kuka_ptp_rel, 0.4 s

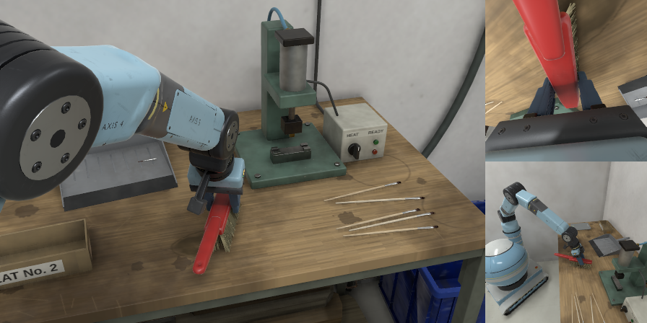R joints 99 54 21 74 -15 33 -12, 229 -880 829, 15 -36 -92, 92 39 0, 40. Camera -240 -218 1424, 46 -72 -53, -85 -53 -2

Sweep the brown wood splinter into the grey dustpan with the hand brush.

PTP_REL {A1 -10.10, A2 -3.09, A3 -9.04, A4 4.22, A5 1.36, A6 -4.06, A7 15.76}
GRIP(30.4)
